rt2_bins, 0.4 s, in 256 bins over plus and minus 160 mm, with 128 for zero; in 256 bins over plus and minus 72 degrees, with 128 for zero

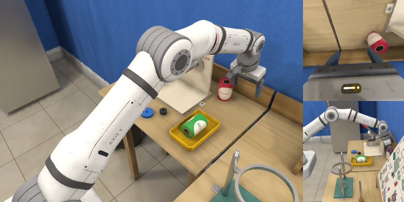R 810 -11 112, 26 0 -96, -1 100 0, 86. Base. Camera 101 -325 697, 46 59 -67, 75 -66 -6

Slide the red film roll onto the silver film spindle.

0 129 155 128 129 121 169 55 128 128 128
